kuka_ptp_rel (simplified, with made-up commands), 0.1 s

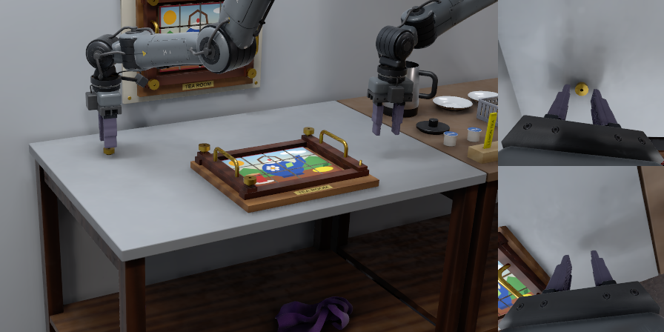R joints -38 53 -39 132 -17 -70 -65, 72 -212 72, 0 0 -100, -60 -80 0, 38. L joints 23 -4 0 61 29 -83 35, 545 244 37, 0 0 -100, -88 47 0, 40. Torso joints 537. Base. Camera -885 1431 707, 60 -71 -37, -76 -65 3

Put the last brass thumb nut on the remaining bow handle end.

L: PTP_REL {A1 0.12, A2 -0.23, A3 0.61, A4 -1.05, A5 -0.39, A6 1.05, A7 -0.01}
